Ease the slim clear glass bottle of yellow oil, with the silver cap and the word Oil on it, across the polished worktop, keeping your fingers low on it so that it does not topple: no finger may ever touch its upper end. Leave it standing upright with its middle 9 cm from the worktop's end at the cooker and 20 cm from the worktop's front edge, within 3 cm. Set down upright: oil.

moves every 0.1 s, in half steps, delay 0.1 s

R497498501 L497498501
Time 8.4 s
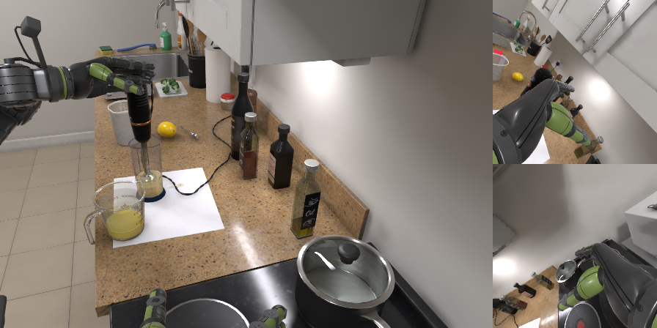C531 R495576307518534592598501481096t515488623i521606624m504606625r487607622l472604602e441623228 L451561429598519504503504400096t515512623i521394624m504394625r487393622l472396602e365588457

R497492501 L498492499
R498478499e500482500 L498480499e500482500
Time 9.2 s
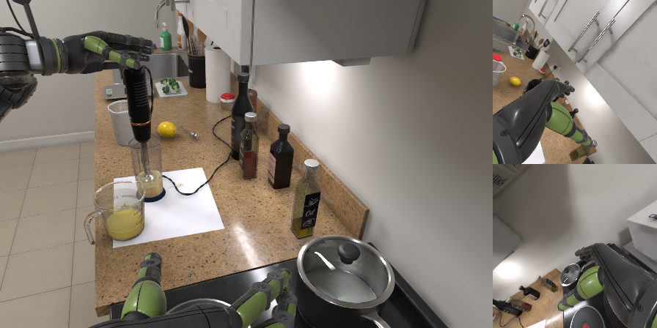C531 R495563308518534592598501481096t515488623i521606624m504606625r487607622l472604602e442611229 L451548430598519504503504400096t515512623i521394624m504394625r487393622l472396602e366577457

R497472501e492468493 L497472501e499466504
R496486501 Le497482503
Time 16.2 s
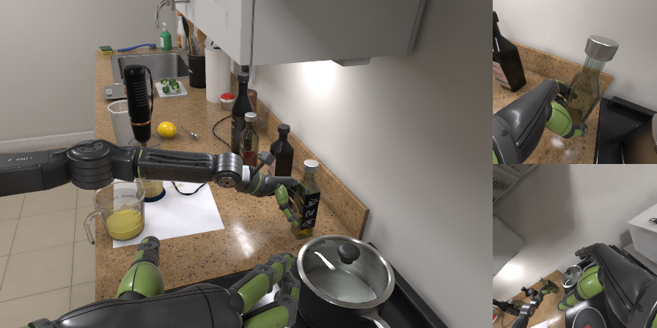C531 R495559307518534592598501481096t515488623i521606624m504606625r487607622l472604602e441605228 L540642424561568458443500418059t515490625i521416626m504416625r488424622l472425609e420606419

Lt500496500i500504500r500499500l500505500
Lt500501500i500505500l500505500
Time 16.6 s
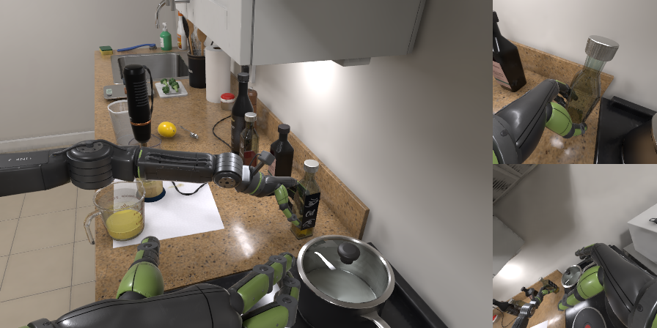C531 R495559307518534592598501481096t515488623i521606624m504606625r487607622l472604602e441605228 L540642424561568458443500418054t515488625i521422626m504415625r487424622l472432609e420606419

Lt500495500i500502500m500501500l500489500
hold
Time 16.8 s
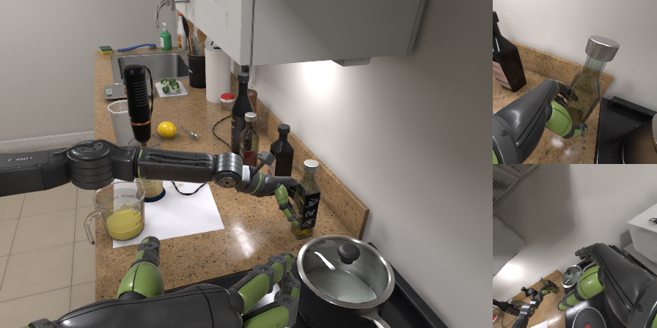C531 R495559307518534592598501481096t515488623i521606624m504606625r487607622l472604602e441605228 L540642424561568458443500418055t515489625i521423626m504415625r488424622l472435609e420606419

Lt500495499i500502499r500501500
Lt500495499i500504499m500502499l501498499
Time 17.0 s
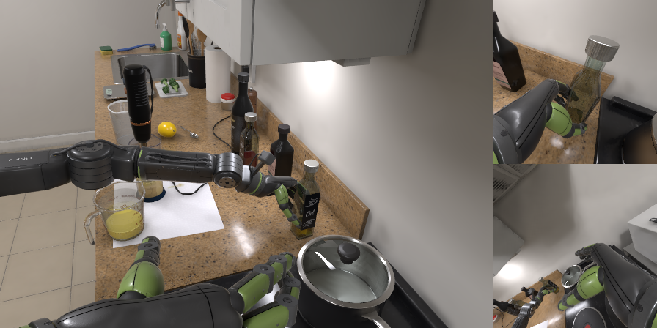C531 R495559307518534592598501481096t515488623i521606624m504606625r487607622l472604602e441605228 L540642424561568458443500418054t515488625i521423626m504415625r488424622l472428610e420606419

Lm500502500
hold
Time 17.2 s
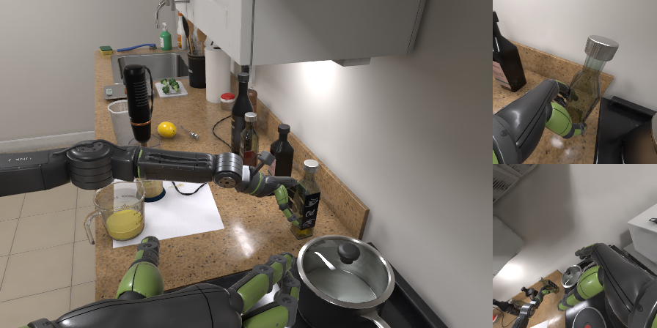C531 R495559307518534592598501481096t515488623i521606624m504606625r487607622l472604602e441605228 L540642424561568458443500418052t515487624i521423625m504416625r487424622l472423609e420606419

hold
hold
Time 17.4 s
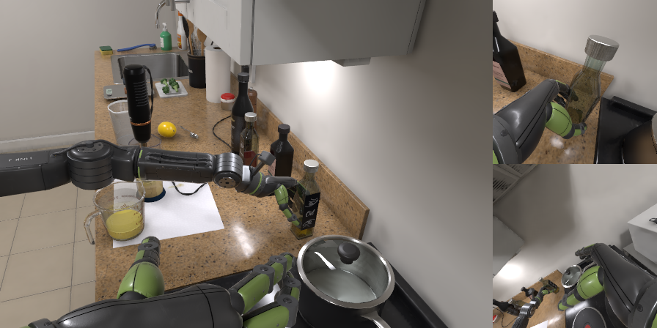C531 R495559307518534592598501481096t515488623i521606624m504606625r487607622l472604602e441605228 L540642424561568458443500418052t515487624i521423625m504417625r487424622l473423609e420606419

hold
L493496502
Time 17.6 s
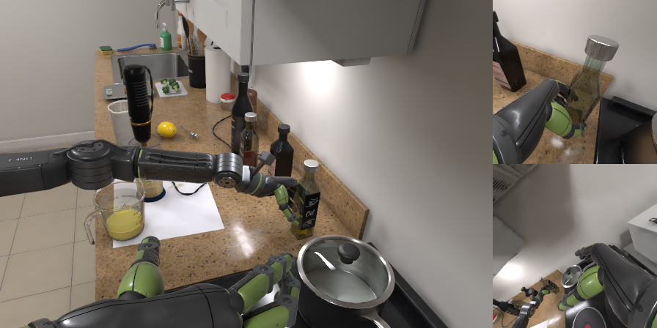C531 R495559307518534592598501481096t515488623i521606624m504606625r487607622l472604602e441605228 L540642424561568458443500418052t515487624i521423625m504417625r487424622l473423609e420606419

hold
L494496500
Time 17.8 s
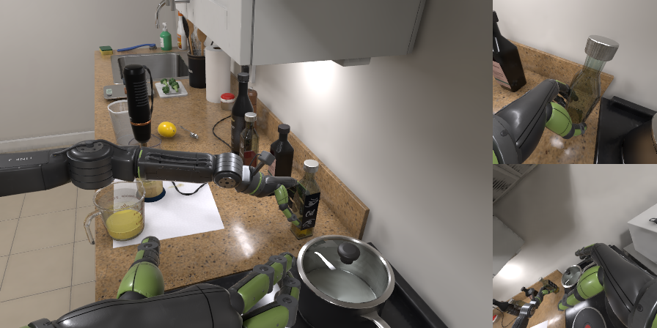C531 R495559307518534592598501481096t515488623i521606624m504606625r487607622l472604602e441605228 L540642424561568458443500418052t515487624i521423625m504417626r487424622l473423609e420606420

hold
hold
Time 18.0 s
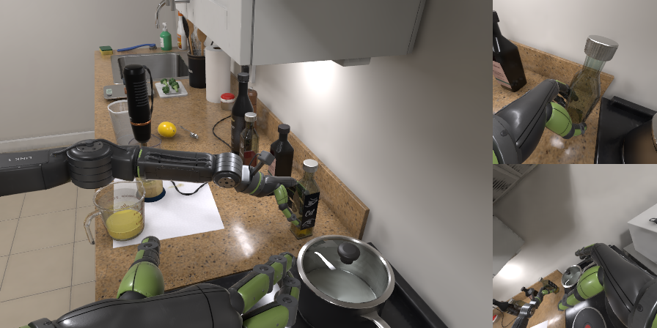C531 R495559307518534592598501481096t515488623i521606624m504606625r487607622l472604602e441605228 L540642424561568458443500418052t515487624i521423625m504417626r487424622l473423609e419606420

L491496497
L486496493
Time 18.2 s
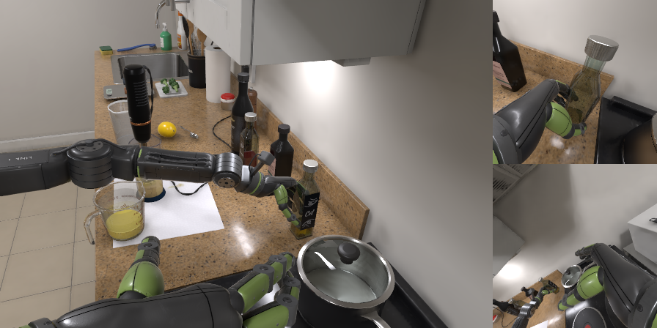C531 R495559307518534592598501481096t515488623i521606624m504606625r487607622l472604602e441605228 L540642424561568458443500418052t515487624i521423625m504417626r487424622l473423609e419606420

L481496489e489484524
L474498484500498500500
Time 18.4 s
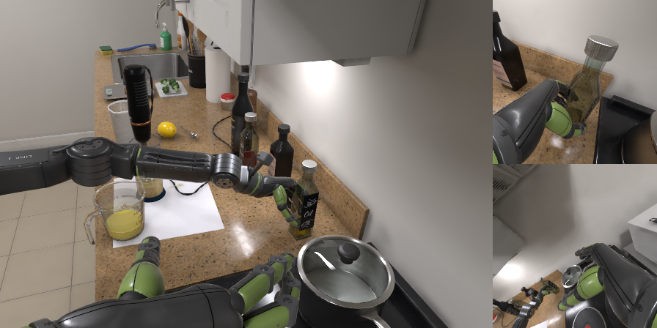C531 R495559307518534592598501481096t515488623i521606624m504606625r487607622l472604602e441605228 L539642424561568458443500418052t515487624i521423625m504417626r487424622l473423609e418606422

L459498477498494499500
L444500471498492499500t502495500
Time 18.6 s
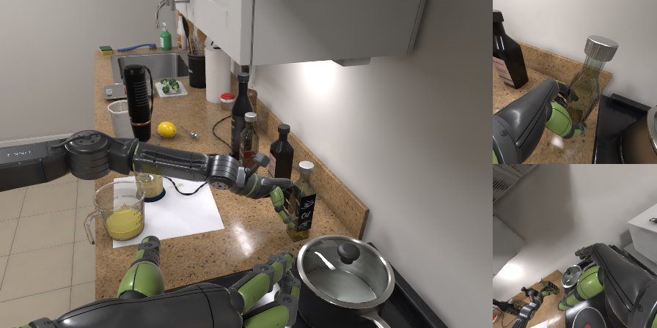C531 R495559307518534592598501481096t515488623i521606624m504606625r487607622l472604602e441605227 L537642422561568459444500417052t515487624i521423625m504417626r487424622l473423609e416603426

L433500467500492500500
L427500467499492502500
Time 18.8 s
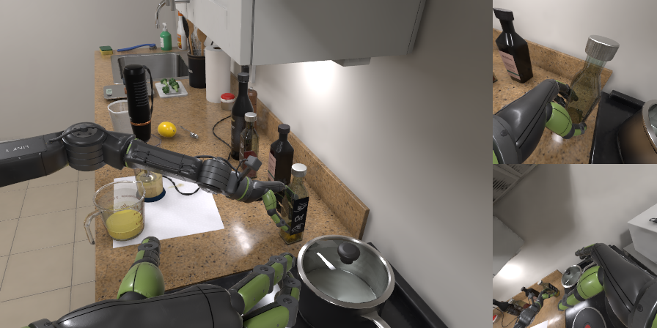C531 R495559307518534592598501481096t515488623i521606624m504606625r487607622l472604602e441605227 L533642419562567460446500416052t515487624i521423625m504417626r487424622l473423609e412601432

L423500472497492501500e464494542
L422498476498490499500e463492538
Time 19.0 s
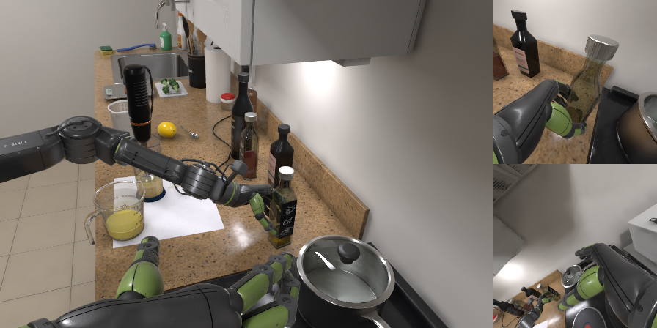C531 R495559307518534592598501481096t515488623i521606624m504606625r487607622l472604602e441605227 L523642415564568463449501414051t516486624i521423625m504417626r487424622l473423609e408600438

L420500480500490500500e464496534
L419500482499492502500e468498529
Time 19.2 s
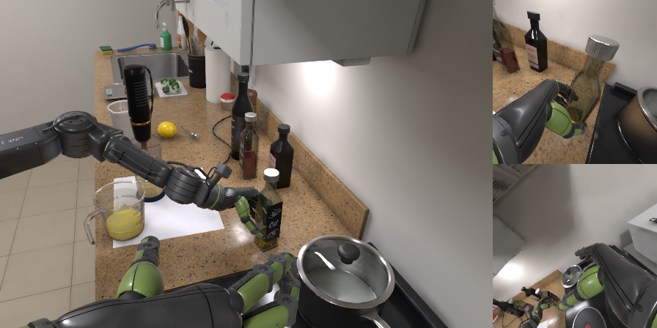C531 R495559307518534592598501481096t515488623i521606624m504606625r487607622l472604602e441605228 L515642413566567465453500412051t516487624i521423625m504417626r487424622l473423609e404599442

L418500485499492502500t499496500i500503500e466498528
L420500486500492500500e467502526
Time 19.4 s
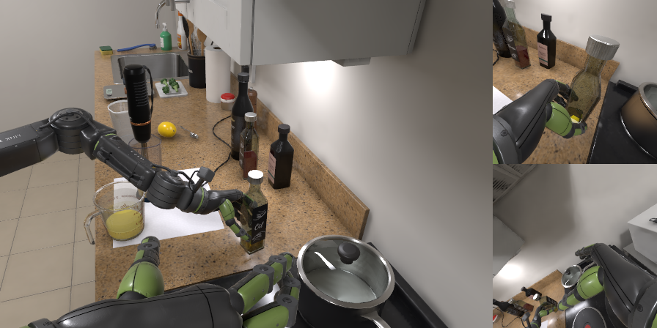C531 R495559307518534592598501481096t515488623i521606624m504606625r487607622l472604602e441605228 L506642411567567468456501410051t516487624i521423625m504417626r487424622l473423609e400599446

L420500486499490502500e471502521
L420500486499490502500e474500518
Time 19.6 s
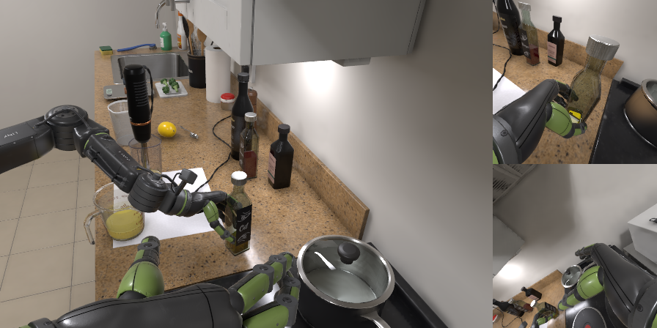C531 R495559307518534592598501481096t515488623i521606624m504606625r487607622l472604602e441605227 L498642410568567470459501409052t516487624i521423626m504417626r487424622l473423609e396599449

L421502484499492502500e475500516
L425502484499492502500e481502512
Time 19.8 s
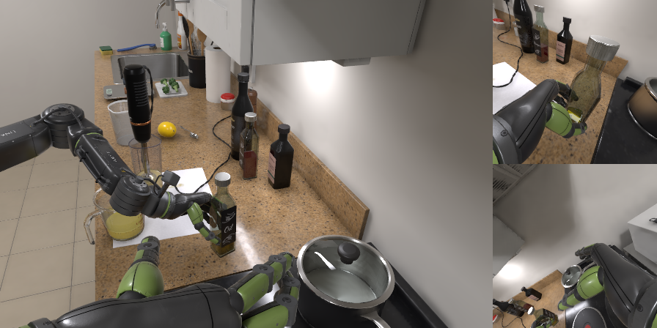C531 R495559307518534592598501481096t515488623i521606624m504606625r487607622l472604602e441605227 L489642408569567473463501407051t515487625i521423626m504417626r487424622l473423609e393599451

L438500484499492502500
L452500487500494500500
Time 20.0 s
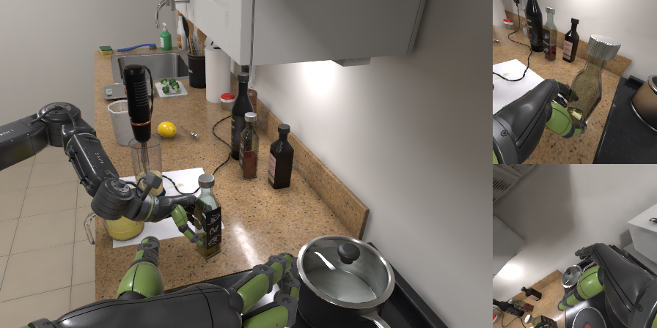C531 R495559307518534592598501481096t515488623i521606624m504606625r487607622l472604602e441606228 L481642407570567475466500406051t515486625i521423626m504417626r487425622l473423609e391599453

L465502490500496500500e493520502
L475500493e495520502
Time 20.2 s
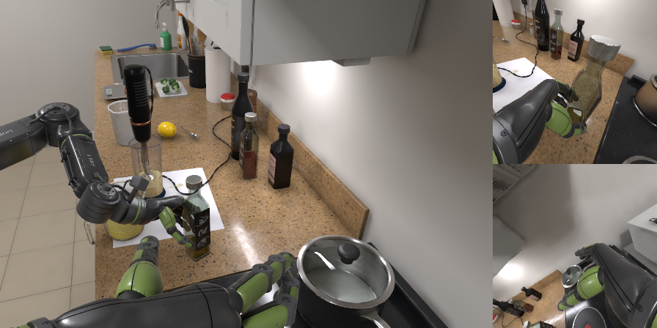C531 R495559307518534592598501481096t515488623i521606624m504606625r487607622l472604602e441605228 L476642405570567476468500405051t515486625i521423626m504417626r487425622l473423609e390600453

L486500497e498514499
L494500500e501506498
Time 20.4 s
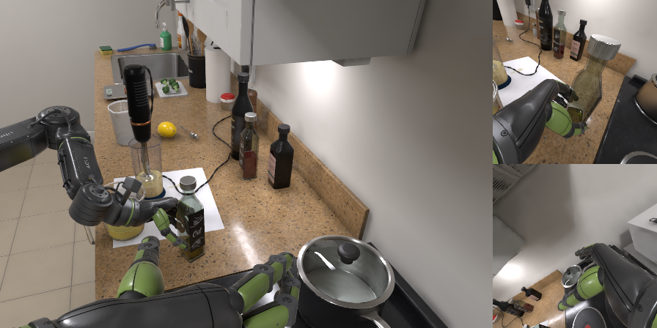C531 R495559307518534592598501481096t515488623i521606624m504606625r487607622l472604602e441605228 L474642405571567477469500405051t515486625i521423626m504417626r487425622l473423609e389602454

hold
hold
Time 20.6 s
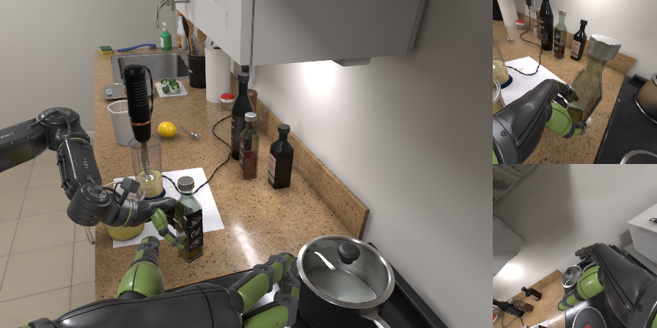C531 R495559307518534592598501481096t515488623i521606624m504606625r487607622l472604602e441605228 L473642404570567477469500405051t515486625i522423626m504417626r487425622l473423609e389603454

Lt500497500i499502500r500501500
Lt500499500i500501500
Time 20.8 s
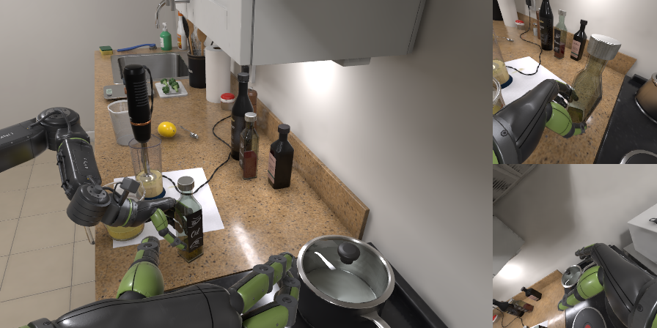C531 R495559307518534592598501481096t515488623i521606624m504606625r487607622l472604602e441605228 L473642404570567477469500405051t515486625i522423626m504417626r487425622l473423609e389603454

Lt500501500i500499500m500499500r500499500l500499500
Lt500504500i500497500m500496500r500496500l500496500
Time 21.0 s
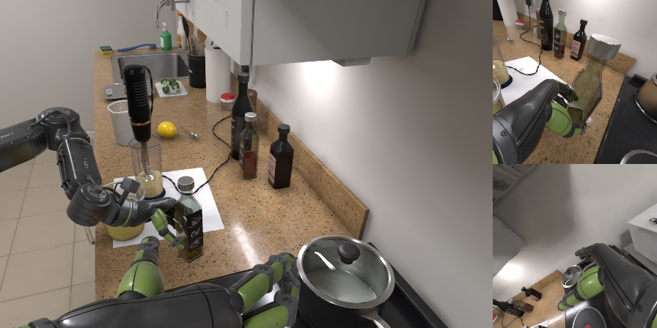C531 R495559307518534592598501481096t515488623i521606624m504606625r487607622l472604602e441605228 L473642404570567477469500405051t516486625i521423626m504417626r487425622l473423609e389603454

Lt500506500i500495500m500494500r500494500l500494500
Lt500516500i500481500m500485500r500481500l500481497
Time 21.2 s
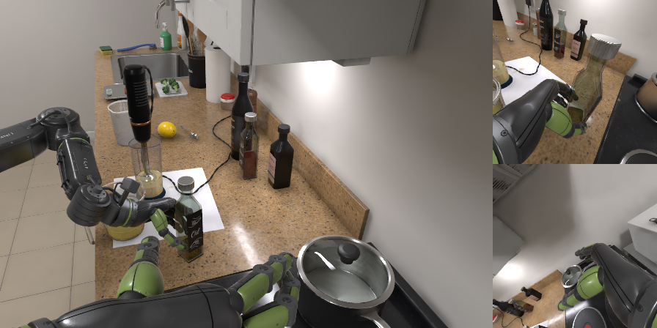C531 R495559307518534592598501481096t515488623i521606624m504606625r487607622l472604602e441605228 L473643404570567477469500405054t515487625i522421626m504416626r487424622l473422609e389603454

Lt500517500i500482500m500485500r500479500l500480496
Li500486499m500491499r500484499
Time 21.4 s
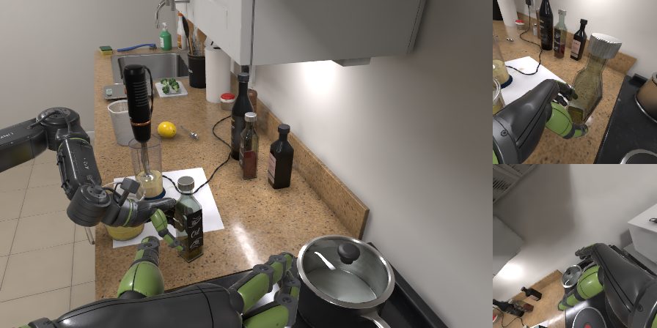C531 R495559307518534592598501481096t515488623i521606624m504606625r487607622l472604602e441605228 L473643404570567477469500405068t515494625i522413626m504409626r487416622l473413609e389603454

Ll500496498
Li499498500
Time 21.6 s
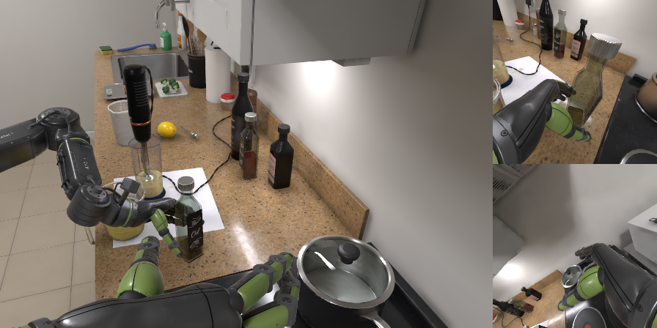C531 R495559307518534592598501481096t515488623i521606624m504606625r487607622l472604602e441605228 L473643404570567477469500405090t515505625i522402626m504400625r487402622l473401605e389603454

L497494501t500505499i499496499m500495500r500494500l499495497
L496482501r500495500
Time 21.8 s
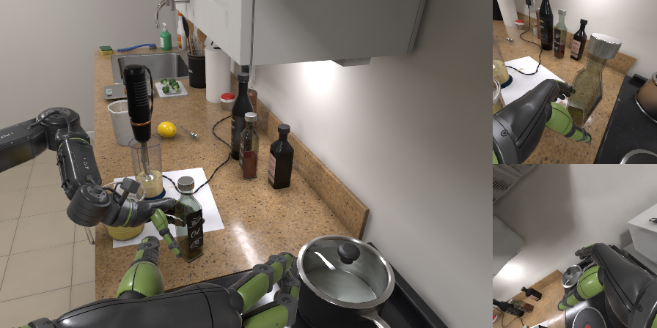C531 R495559307518534592598501481096t515488623i521606624m504606625r487607622l472604602e441605228 L473643404570567477469500405092t515506625i521399625m504400625r487400621l473402606e389603454

L493466502
L490450503i500499500l499496498
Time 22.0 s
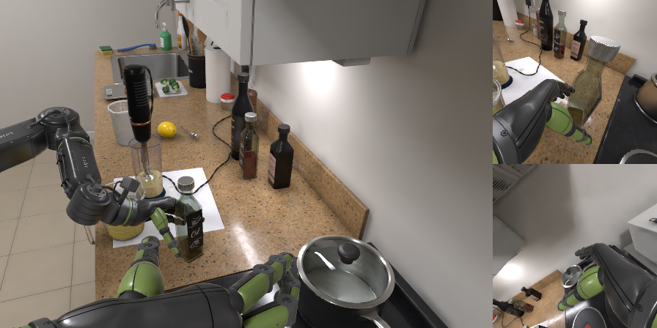C531 R495559307518534592598501481096t515488623i521606624m504606625r487607622l472604602e441605228 L473642404570567477469500405096t515509624i521398625m504397625r487396622l473401605e389602454

L485438505
L478430509e483464507
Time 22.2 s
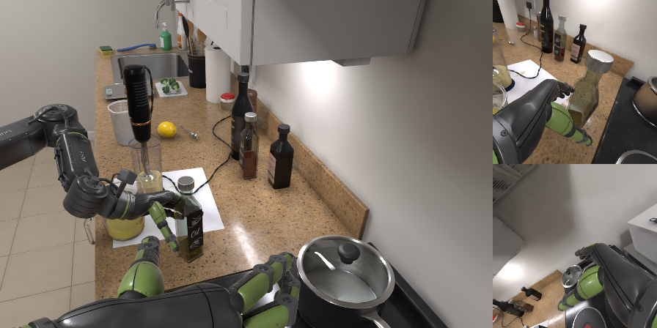C531 R495559307518534592598501481096t515488623i521606624m504606625r487607622l472604602e441605228 L472636404570567477469500405096t515511623i521396625m504395625r487395621l473399604e388600454

L471426511e476456508
L461426514
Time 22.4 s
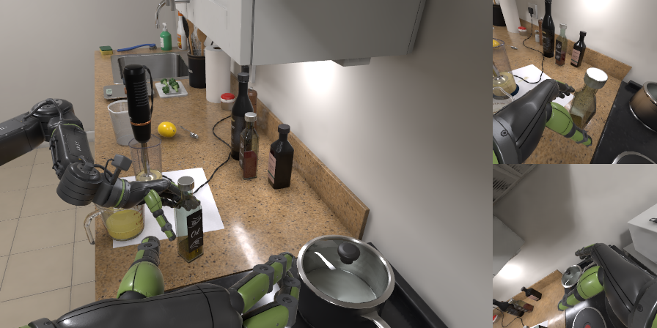C531 R495559307518534592598501481096t515488623i521606624m504606625r487607622l472604602e441605228 L470629405570567477469500405096t515511623i521396625m504395625r487395621l472397603e386596455

L452432515
L449442518
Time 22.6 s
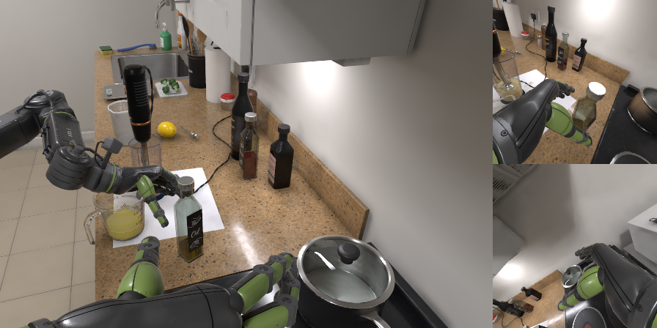C531 R495559307518534592598501481096t515488623i521606624m504606625r487607622l472604602e441605228 L466621407570567477469500405096t515511623i521396625m504395625r487395621l472396603e382592457

L451454518
L458466517
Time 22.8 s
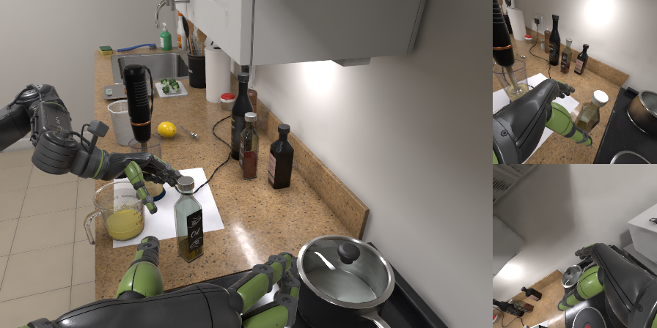C531 R495559307518534592598501481096t515488623i521606624m504606625r487607622l472604602e441605228 L460614409570567477469500405096t515511623i521396625m504395625r487395621l472396603e377590459

L466476513
L479486505
